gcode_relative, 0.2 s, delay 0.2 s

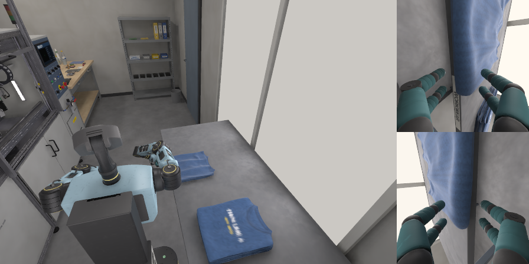R 552 -225 839, 1 -82 -57, -1 57 -82, 61, tips 19 -39 131, 19 39 131, -19 38 131, -19 -39 131. L 342 -230 839, 1 -82 -58, 1 -58 82, 62, tips 19 39 131, 19 -39 131, -19 -39 131, -19 39 131. Base. Camera -521 -218 1810, 81 -20 -56, -24 -97 1

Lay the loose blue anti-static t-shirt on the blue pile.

T1 G91 G1 X0.2 Y-2.0 Z0.0 A0.0 B0.0 C0.0 S61.8
T2 G91 G1 X-0.4 Y-2.0 Z0.0 A0.0 B0.0 C0.0 S62.1
